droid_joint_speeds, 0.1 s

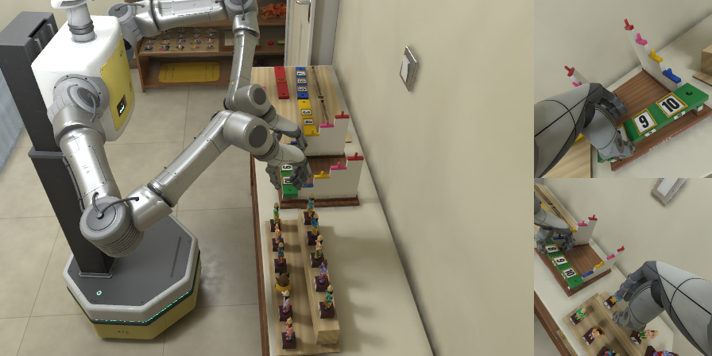R joints 44 72 -25 118 76 -75 23, 631 -338 236, 0 0 -100, 90 44 0, 28, tips 15 29 134, 25 72 135, 6 73 135, -11 73 131. L joints 99 29 -109 109 50 -67 123, 638 -51 83, 2 -5 -100, -100 -10 -1, 55, tips 13 -15 134, 25 -86 135, 6 -86 135, -11 -87 131. Torso joints 669. Base. Camera 605 -1189 1045, -2 73 -68, 100 4 1

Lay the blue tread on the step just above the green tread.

[0.01, 0.00, 0.00, -0.01, 0.01, -0.01, 0.00, 0.73, 0.000, 0.000, 0.000, 0.000, 0.000, 0.000, 0.000, 0.000, 0.000, 0.000, 0.000, 0.000, 0.37, 0.07, 0.22, -0.10, 0.54, 0.00, -0.41, 0.47, 0.000, 0.000, 0.000, 0.000, 0.000, 0.000, 0.000, 0.000, 0.000, 0.000, 0.000, 0.000, -0.005, 0.000, 0.000, 0.00]
